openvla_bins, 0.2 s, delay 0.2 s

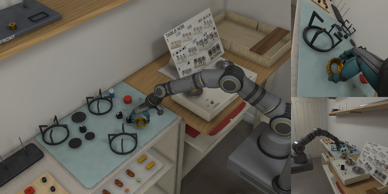R -24 118 1538, 2 75 66, -100 -2 6, 50, tips 13 6 105, 18 69 105, 3 69 105. Base. Camera 1159, -3 -75 -66

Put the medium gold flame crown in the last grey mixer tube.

146 102 126 128 140 138 113 128 128 128 128 128 128 128 128 128 128 128 128
